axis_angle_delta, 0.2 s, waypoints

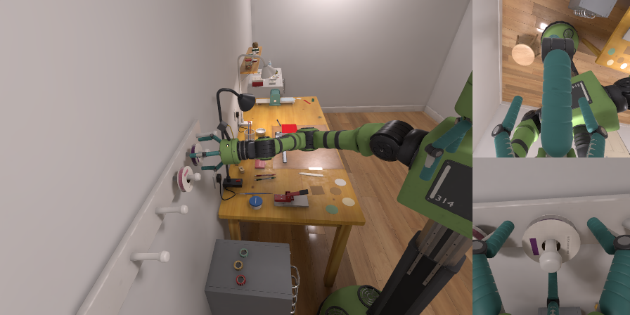R 500 -623 1299, 70 -70 -12, -58 -66 48, 102. L 349 -31 1489, 0 0 -100, 0 -100 0, 102. Camera 760 -10 1731, -46 -68 -57, -79 61 -8

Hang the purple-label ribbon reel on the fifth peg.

right position: -5.7 5.7 0.9; rotation: -0.24 -0.65 -0.72 0.6
left position: -0.1 0.0 0.0
